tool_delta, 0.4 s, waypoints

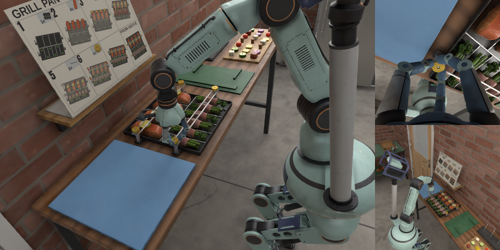R -108 626 716, 0 100 0, 42 0 91, 19, tips 0 -16 144, 16 -3 144, -9 17 145. Base. Camera 692, -6 62 78, 100 10 0

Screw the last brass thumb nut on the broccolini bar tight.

R501502499500500499501t500498500i502501500m499501500 B500500500
